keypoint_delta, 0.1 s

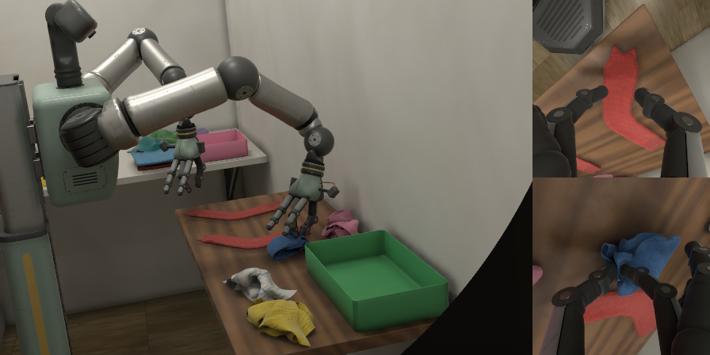R 22 643 1727, -31 91 -29, -61 -42 -67, 0, tips 0 -13 144, 23 77 145, 0 5 147, -23 87 141. L -273 593 2067, 0 100 -1, 47 1 88, 30, tips 0 25 145, 23 -103 129, 0 -23 147, -23 -100 131. Base. Camera 686, -3 27 96, 100 9 0

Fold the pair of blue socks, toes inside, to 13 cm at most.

R500500500498499498504502504t500509497i500507496m500487493r500506496 L500500500498500496503500504t500500500i500501500m500500500r500497498 B500500500
